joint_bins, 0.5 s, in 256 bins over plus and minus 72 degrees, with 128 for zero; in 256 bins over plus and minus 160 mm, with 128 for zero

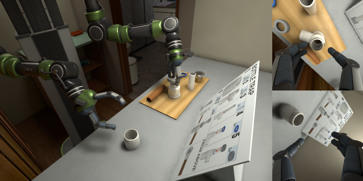R joints -41 -8 97 -28 -57 -13, 501 81 161, 72 60 -35, -17 64 75, 74, tips 0 -46 146, 12 45 147, -12 45 147. L joints 41 -2 100 37 -81 113, 420 435 116, 0 0 -100, 90 -43 0, 55, tips 0 37 145, 12 -36 147, -12 -36 147. Torso joints 768. Base. Camera 890 -50 544, -70 40 -59, 55 83 -10

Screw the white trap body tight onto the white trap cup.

127 129 125 114 132 102 151 128 128 128 128 128 128 128 128 128 128 128 128 128 128 128 112 128 128 128 128 128 128 128 128 128 128 128 128 128
